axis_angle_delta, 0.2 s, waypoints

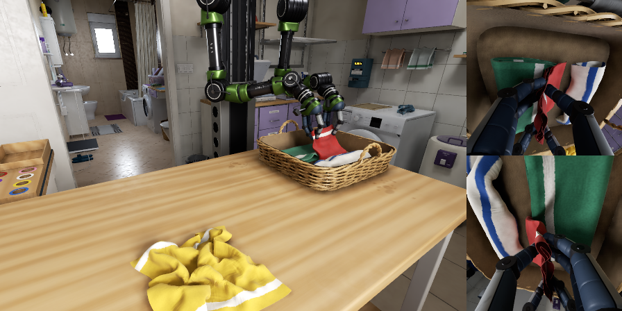R 486 21 984, 23 14 -96, -97 0 -23, 0, tips 0 -7 147, 12 6 148, -12 6 147. L 486 128 985, 23 -14 -96, 97 0 23, 0, tips 0 8 147, 12 -6 148, -12 -7 148. Base. Camera 1120 -763 1263, -79 49 -36, 52 85 0

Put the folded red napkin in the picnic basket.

right position: -1.2 -0.1 -1.2; rotation: -0.33 -0.94 -0.01 1.0; gripper: 0.0; thumb: 0.0 1.9 -1.0; index: 0.0 -1.6 -0.8; middle: 0.0 -1.4 -0.7
left position: -1.1 0.0 -1.1; rotation: -0.26 -0.97 0.01 0.9; thumb: 0.0 -1.9 -1.0; index: 0.0 1.5 -0.7; middle: 0.0 1.4 -0.7
base: 0.0 0.0 0.0
